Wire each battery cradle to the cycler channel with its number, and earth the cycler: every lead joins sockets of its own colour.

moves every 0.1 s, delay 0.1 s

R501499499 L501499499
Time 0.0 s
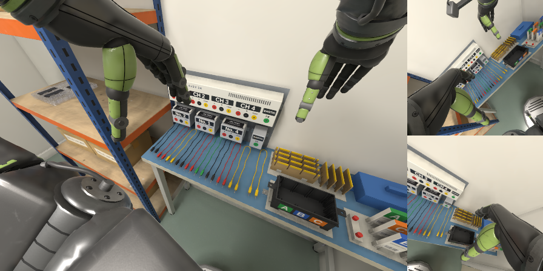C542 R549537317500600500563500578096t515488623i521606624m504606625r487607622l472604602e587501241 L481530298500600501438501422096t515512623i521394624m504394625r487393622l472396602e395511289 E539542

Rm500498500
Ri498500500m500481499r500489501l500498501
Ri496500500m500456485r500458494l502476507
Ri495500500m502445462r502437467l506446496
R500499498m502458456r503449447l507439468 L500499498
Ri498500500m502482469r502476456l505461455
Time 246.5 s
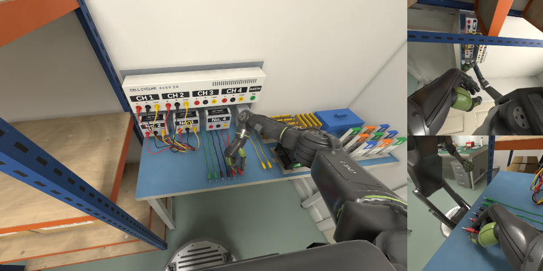C549 R536647333528576442407506464003t515533624i516558625m506544575r490541566l479539560e575584312 L444640235575434504492485401010t515466625i521441626m504441626r487440622l472438609e433609175 E491549

Rt500503500i500498500
Rt501506498i501494498m500500499r500500499l500500499
Rt501514495i502488495m500500497r500500497l501500497
Rt501515495i502487495
Rt500508497i501493497m500500497r500500497l501501497
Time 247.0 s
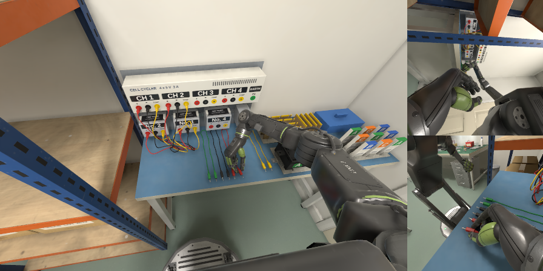C549 R536647333528576442407507464000t515535624i516557625m506544574r490541565l479539559e576584312 L444640235575434504492485401010t515466625i521441626m504441626r487440622l472438609e433609175 E491549

Rm500500497r500500497l501500497
Rt501508497m500500497
Rm500500497r500500497l500500498
hold
R499495500m500500497r500501497l500500498
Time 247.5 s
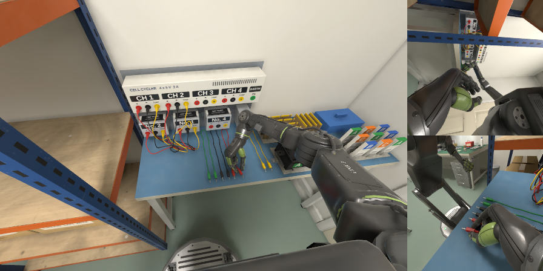C549 R536647333528576442407507464000t515536624i516557625m506544569r490540561l479539555e576584312 L444640235575434504492485401010t515466625i521441626m504441626r487440622l472438609e433609175 E491549

R499488501500501500500
R498482502500508500500m500500497r500501497l500501498e515490498
R499482503500523501500e532491490
R499484504500535502500m500500497r499501498e546494480
R499486505500540504500t501509497i501491497l500501499e551497472
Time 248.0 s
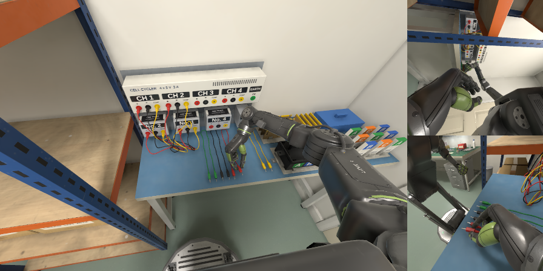C549 R535641334519577439403506478000t515536624i516557625m506544566r490541557l479540552e583581311 L444640235575434504492485401010t515466625i521441626m504441626r487440622l472438609e433609175 E491549

R498487505501541505500t502511497i502489496m500501498r500501499e551497466
R497487506502542506500t502513496i502487495e548495462
R495488506502542504500t502515495i503485494r500501500l500501500e543491462
R493490507500542501500t502517494i503483493e535487468
R491492508498539498500t502518493
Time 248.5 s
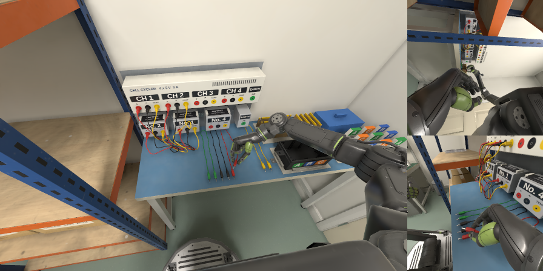C549 R532635337472577443410499543000t515536624i516557625m506545563r490542556l478541551e607578294 L444640235575434504492485401010t515466625i521441626m504441626r487440622l472438609e433609175 E491549

R492494507496533496500i503482493
R493495507495529496500t502515495i503484494e510481495
R493496507494527496500t502509497i502489496m500500499e505479502
R493496507493524497500t502507498i500491497r500500499
R493496507492522498500t502506498i500493497
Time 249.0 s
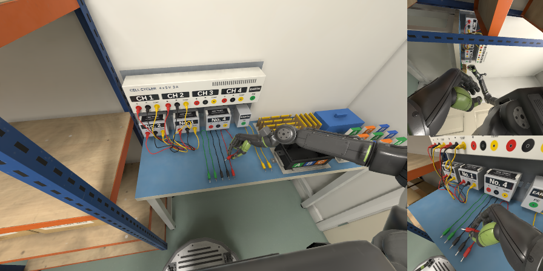C549 R527632342445577467457508590000t515536624i517557625m506545563r490543556l478542551e616568287 L444640236575434504492485401010t515466625i521441626m504441626r487440622l472438609e433609175 E491549

R493497507492522498500e498502502
R492498508490526498500e496514500
R491498510487531499500e493520502
R491497513485535501500t501509498i501492498e489518507
R491498514483537503500t502511497i502490497
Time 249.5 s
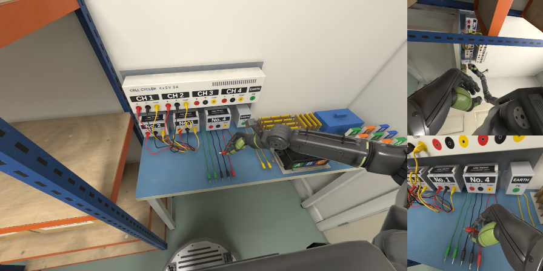C549 R523630347435574480501526596001t515535624i516557625m506545562r490543556l478542551e614570289 L444640235575434504492485401010t515466625i521441626m504441626r487440622l472438609e433609175 E491549

R490499515483537505500t502512496i502488495
R490500514483537508500t502514495i503485494
R490501514484537511500t502516494i503484493
R490502514485537513500t502518494i503482493
R490502514487538514500e483515509
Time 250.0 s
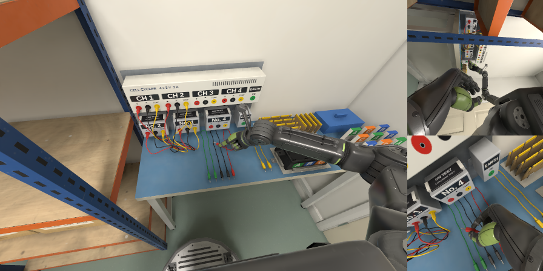C549 R517630355422562507552557564000t515536624i517557625m506545562r490543556l478542551e606579295 L444640235575434504492485401010t515466625i521441626m504441626r487440622l472438609e433609175 E491549

R490502514490538515500e483517506
R490502516493535514500t503514495i501485494e478528501
R489503520495531513500t502508497i500490496e470541495
R490504523498523509500t502506498i500492497e466542493
R493504522499511504500t502508498e471529496
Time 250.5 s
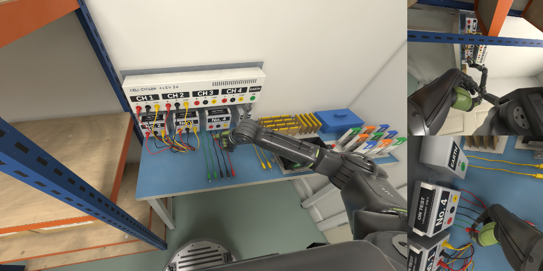C549 R512630365426546548559579514000t515536624i516557625m506545562r490543556l478542551e594593296 L444640235575434504492485401010t515466625i521441626m504441626r487440622l472438609e433609175 E491549

R496502517500503501500t502510497i501490497e482514499
R499500508t502509497i501492497
Rt501507498
Ri501492497
hold
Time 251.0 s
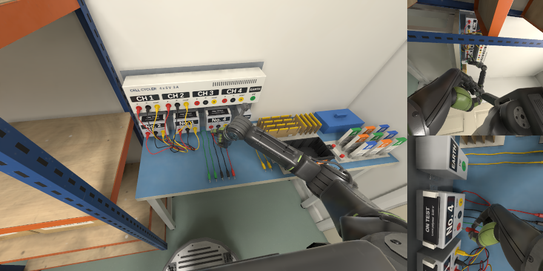C549 R511632372429544555557582508000t516536624i516557625m506545562r490543556l478542551e586601295 L444640235575434504492485401010t515466625i521441626m504441626r487440622l472438609e433609175 E491549

R500500500
R500500501
R500500503
R499500506e494505500
R499500507e492507499
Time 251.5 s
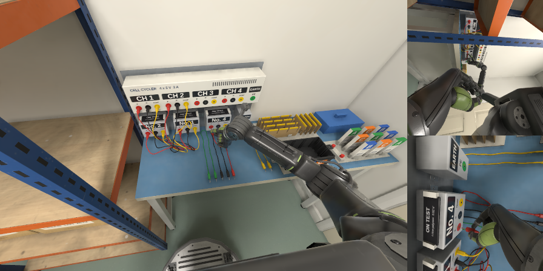C549 R510632373429544555557582508001t516536624i516557625m506545562r490543556l478542551e586601296 L444640235575434504492485401010t515466625i521441626m504441626r487440622l472438609e433609175 E491549

R500500506e493506499
R500499506e493504499
R500500505e493504499
R500499504e496503500
Rt502508497
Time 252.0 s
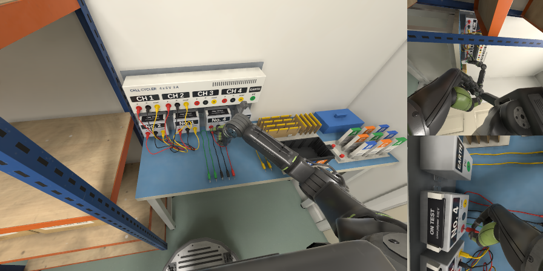C549 R510632376429544555557582508001t515536624i516557625m506545562r490543556l478542551e582604295 L444640236575434504492485401010t515466625i521441626m504441626r487440622l472438609e433609175 E491549

Rt503510496i502490496m500500501
Rt503512496i502488496
Rt503514496i503486495
Rt503516494i503483493
R499498503498502500500t504524490i505475488
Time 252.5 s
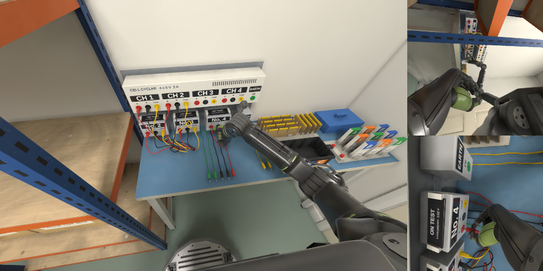C549 R510632376429544555557582508000t515537624i517557625m506545563r490543556l478542551e582604295 L444640236575434504492485401010t515466625i521441626m504441626r487440622l472438609e433609175 E491549

R498498504496503500500t504524489e489501504
R497497506494505499500t504525489i505474487e482503505
R496497508492506499500e476504507
R496497510491507499500t505524490e472503509
R496497510491507499500e471502509
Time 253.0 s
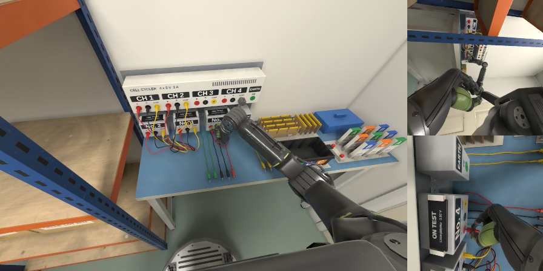C548 R510632378434551555558581495000t513538623i516557625m506545563r490543556l478542551e575605297 L444640236575434504492485401010t515466625i521441626m504441626r487440622l472438609e433609175 E491549

R495497511492506499500e473499510
R494498512494506499500e476497510
R495498511496504499500t509523490e483496508
R496498508
R498497509t507523490i505474488
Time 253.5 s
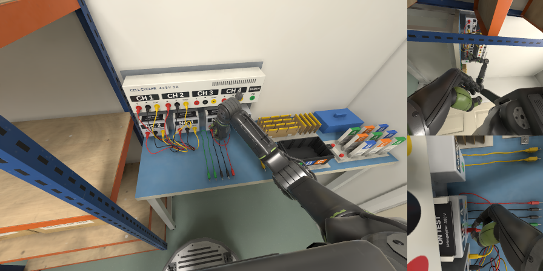C548 R509631380440560553559578479000t511539622i516558625m506545563r490543556l478542551e564605301 L444640236575434504492485401010t515466625i521441626m504441626r487440622l472438609e433609176 E491549

hold
R498497508
R496497507
R495498507
R494499507
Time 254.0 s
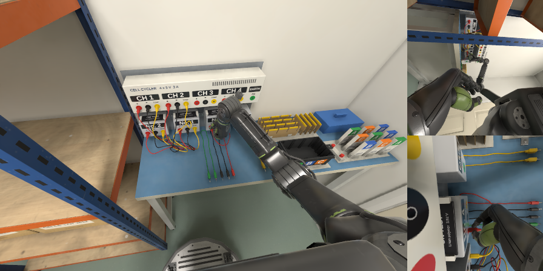C548 R509631380440560553559578479000t509541622i516559625m506545563r490543556l478542551e563605302 L444640236575434504492485401010t515466625i521441626m504441626r487440622l472438609e433609176 E491549

Rt510520492i505472487
hold
hold
R498499503t507513495i503481492
R500499500t502503499i500495498
R500499500t499498500i499501500
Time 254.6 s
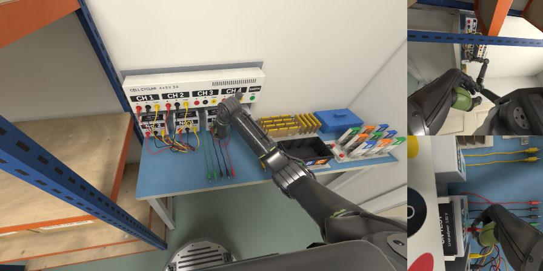C548 R509631380440559553559578479000t510541622i518559626m506545563r490543556l478542551e563605302 L444640236575434504492485401010t515466625i521441626m504441626r487440622l472438609e433609175 E491549

R500499500i498501500
R501499498
R502497496
R506493491
R511489487500498500500
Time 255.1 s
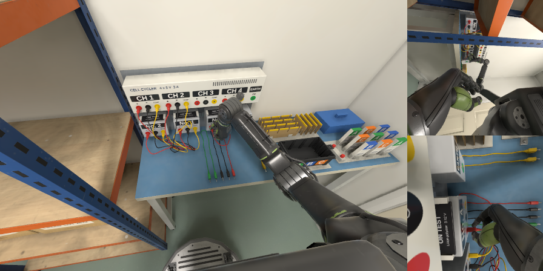C549 R510630378440559554559578479000t508539622i516562626m506545563r490543556l478542551e565605300 L444640235575434504492485401010t515466625i521441626m504441626r487440622l472438609e433609175 E491549

R515488482501489499500i500498499
R516489479502477497500t502498501m500500502r500499502l500499501
R514492480504466495500t504496502m500498507r500498506l501498505
R511495484506459494500t505496502m500499504r500499504l500499503e535488495
R509497485508457494500t504496501m500499506r500498504l501498505
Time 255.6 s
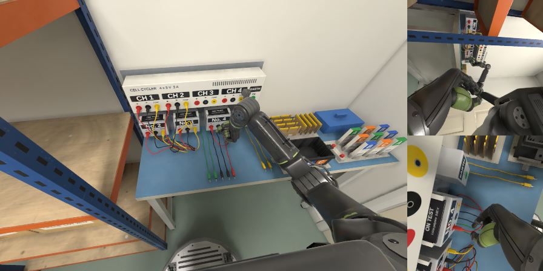C549 R516625368427561531565575507001t511537623i516560625m506544567r490541559l478540554e577605296 L444640235575434504492485401010t515466625i521441626m504441626r487440622l472438609e433609175 E491549

R508497486510457495500t503498501m500500505r500499505l500500503
R506499484512457496500i499500500m500500505
R505499484514457497500r500501503l500500502
R504500484516458499500m500500502r500500502
R503501483517458501500
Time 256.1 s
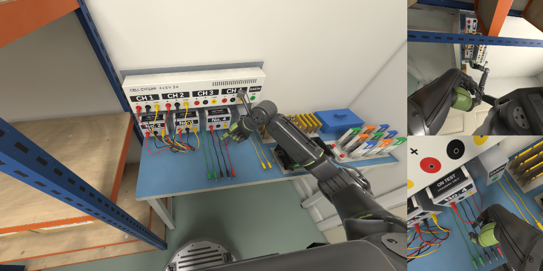C549 R520625358426566485540561568003t515534624i515561625m506544573r490540565l478540558e592600292 L444640235575434504492485401010t515466625i521441626m504441626r487440622l472438609e433609175 E491549

R503503483517458503500l501500501
R503503484518459504500
R503504484518460506500
R502505484517460508500l500499501
R501507484516459510500
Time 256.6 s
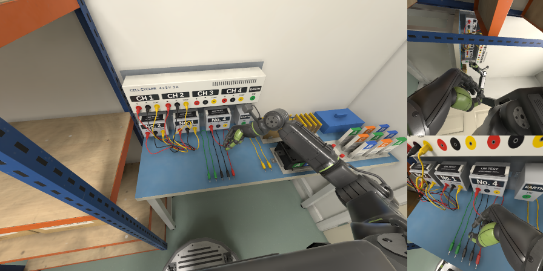C549 R522626349442570460481537591003t515534624i515560625m506543574r490540566l479540559e600598286 L444640235575434504492485401010t515466625i521441626m504441626r487440622l472438609e433609175 E491549

R500508485515459511500
R499509486510458509500
R499510487506456506500
R498511488504455503500
R497511490503455502500
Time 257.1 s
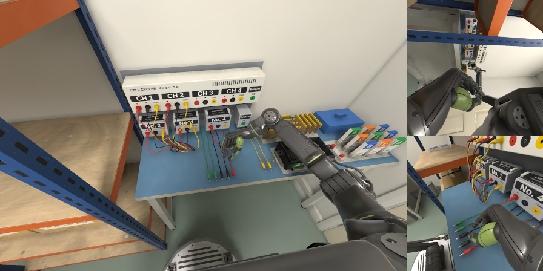C549 R523631340469573440417511555003t515534624i516560625m506543574r490540566l478539560e593600291 L444640236575434504492485401010t515466625i521441626m504441626r487440622l472438609e433609175 E491549

R497512491503456502500
R497513492502460501500
R499515494502474500500
R500515496501488500500
R501511497
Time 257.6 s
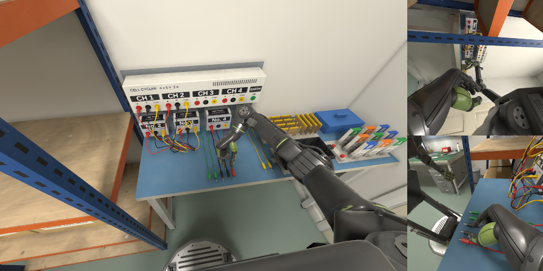C549 R524639335512576436401507489003t515534624i516560625m506543574r490540566l478539560e574596305 L444640235575434504492485401010t515466625i521441626m504441626r487440622l472438609e433609175 E491549

hold
hold
hold
R500503495
R500506490500501500500
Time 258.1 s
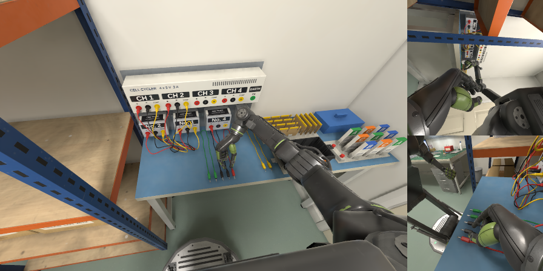C549 R524642334514576437401507486003t515534624i516560625m506543574r490540566l478539560e573597305 L444640235575434504492485401010t515466625i521441626m504441626r487440622l472438609e433609175 E491549

R501509492
R501510497
R500510500
R499508500t500499500
R500505500
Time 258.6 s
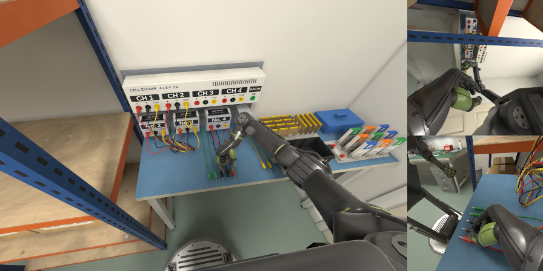C549 R524647332514576437401507486002t516535624i516560625m506543574r490540566l478539560e574599303 L444640235575434504492485401010t515466625i521441626m504441626r487440622l472438609e433609175 E491549

hold
Rt499499500
hold
Ri499503501
hold
R500499500t500505500i500498501
Ri500497501
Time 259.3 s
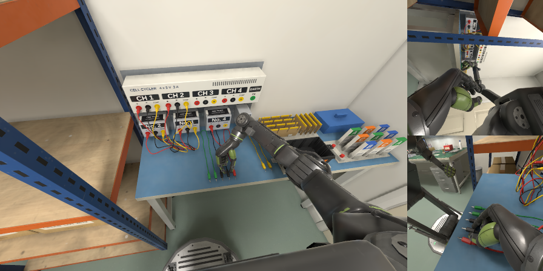C549 R524647332514576437401506486003t515533624i516559625m506543574r490540566l478539560e573599303 L444640235575434504492485401010t515466625i521441626m504441626r487440622l472438609e433609175 E491549

Rt500505500i500496500
Rt501507498i501494498m500500499r500500499l500500499
Rt502514495i503487494m500500497r500500497l501500497
Rt502517493i503484493
Rt501510496i501490496m500500497r500500497l501501497
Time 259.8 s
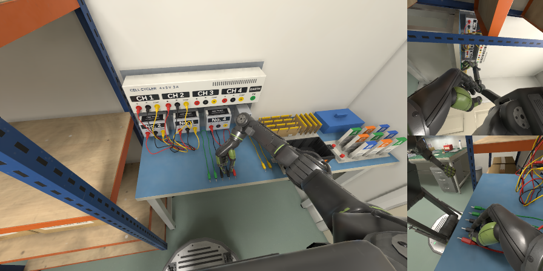C549 R523647332514576437401507487000t515536625i516557626m506544573r490540565l479539559e573599303 L444640235575434504492485401010t515466625i521441626m504441626r487440622l472438609e433609175 E491549

Rt501507497i501492497m500500497r500500497l501501497
Ri501492497m500500497r500500497
Rt501508498m500500497r500500497l500500498
Rm500500497r500500497l500500498
R501498500
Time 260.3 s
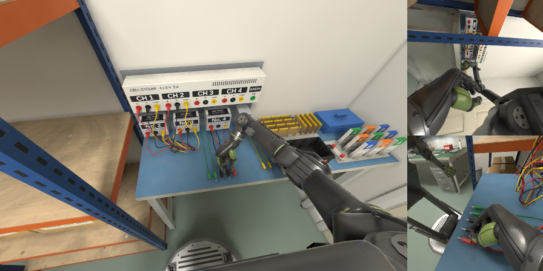C549 R523647332514576437401507487000t515535624i516557625m506544568r490540560l479540555e573599303 L444640235575434504492485401010t515466625i521441626m504441626r487440622l472438609e433609175 E491549

R501491501501501500500i501493498m500500497r500501498l500501498
R500483502501505500500
R501481503500517500500m500500497
R503482504500531500500m500501498r499501499l500501499
R504484505500539500500t501509497i501491496m500501498e544505469
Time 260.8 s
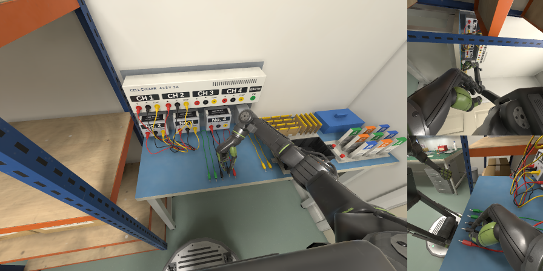C549 R524642333507577436400507498000t515536624i516557625m507544565r491541558l479541552e578599301 L444640235575434504492485401010t515466625i521441626m504441626r487440622l472438609e433609175 E491549

R504485506500541500500l500501499
R503487507500542501500t502511496i502489496r500501499
R502488508499542500500t502513496i502487496
R501489510495541496500t502511497i502489497r500502499
R499491511491540493500t501508498i501491497
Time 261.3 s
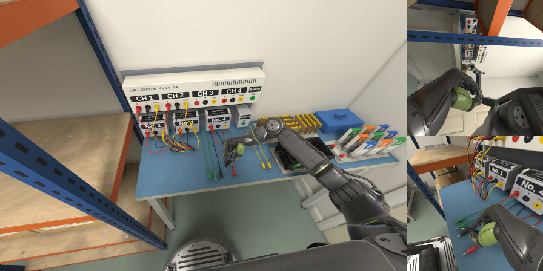C549 R524635337462577448425508566000t515536624i516557625m507545563r490542556l478542551e599601283 L444640235575434504492485401010t515466625i521441626m504441626r487440622l472438609e433609175 E491549

R499493512488539493500
R499494513486539494500t502511497i502489496
R499495515484539496500t502513496i502487495
R499496515484539499500t502515495i502485494
R499497515484540501500t502517494i503483493
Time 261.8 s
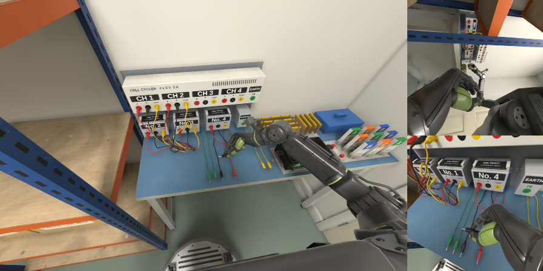C549 R523631344439573467488532594000t515536624i516557625m507545563r490543556l478542551e604599279 L444640236575434504492485401010t515466625i521441626m504441626r487440622l472438609e433609175 E491549

R499498515484540503500t503519493i504482492
R499499516485539505500
R499499516486539507500t503518493i502482492
R498500516487539509500t504518493i498482492
R497501517488539510500
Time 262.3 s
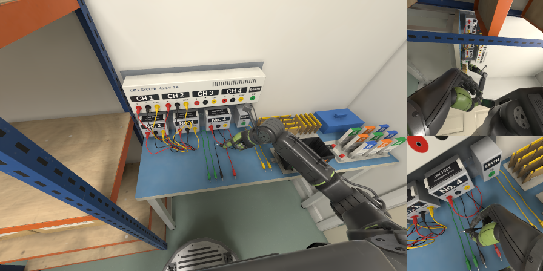C549 R522629354422562499545558568000t513537624i521556625m507545563r490543556l478542551e597605280 L444640236575434504492485401010t515466625i521441626m504441626r487440622l472438609e433609175 E491549

R497502517490539512500t507518493i501482492
R496503518493538513500t507517494i503485494
R495504520495534513500t505515495i502486495
R495503524497529511500t503509497i501492497
R496504524498517506500t501508498i501493498
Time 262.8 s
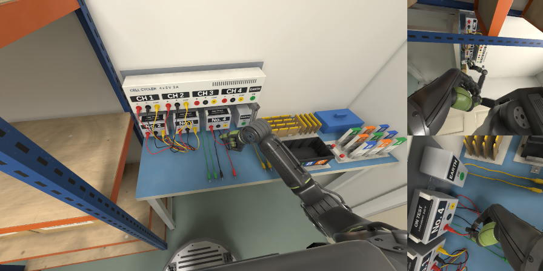C549 R521630365424547544560578518000t516536624i516557625m507545563r490543556l478542551e582615280 L444640236575434504492485401010t515466625i521441626m504441626r487440622l472438609e433609175 E491549

R497503522499506502500i501492497
R498501513
R500500505
R501500500501500500500
hold
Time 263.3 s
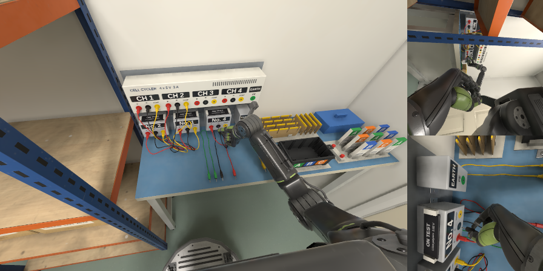C549 R519632374429544555557582507000t516536624i516557625m507545563r490543556l478542551e575616284 L444640235575434504492485401010t515466625i521441626m504441626r487440622l472438609e433609175 E491549

hold
R499500502
R499501505
R499500506
R499500505
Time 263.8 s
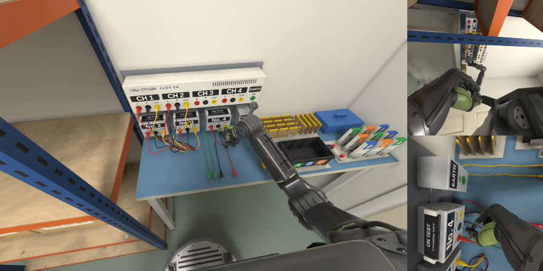C549 R519632375429544555557582508000t516536624i516557625m507545563r490543556l478542551e574616284 L444640235575434504492485401010t515466625i521441626m504441626r487440622l472438609e433609175 E491549

R499500505t499508497
R499499505e501497506
R500499504e502497505
Rt501509497i502491497
Rt502511497i502489496
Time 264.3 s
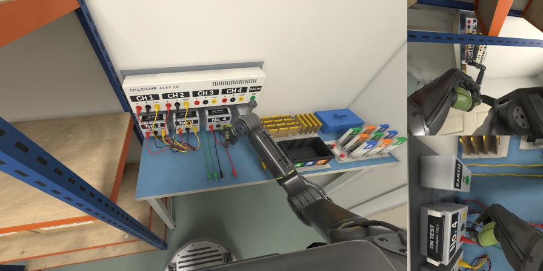C549 R519632377429544555557582508000t515536624i516557625m507545563r490543556l478542551e574614286 L444640236575434504492485401010t515466625i521441626m504441626r487440622l472438609e433609175 E491549

Rt502513496i502487495
Rt502517494i503482493
R500499503499501500500t503524490i505476489
R499499505498502500500t503526489i505474488
R498498507495504499500i505474487
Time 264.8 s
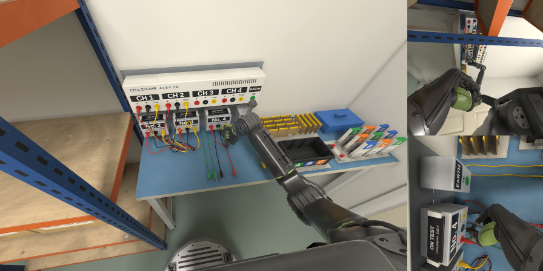C548 R519632377430545555557582507000t515537624i516557625m507545563r490543556l478542551e574614287 L444640236575434504492485401010t515466625i521441626m504441626r487440622l472438609e433609175 E491549

R497498509493505499500
R496497510492506499500t506525489
R495498510492507499500
R494497511493506499500
R494498511494505499500
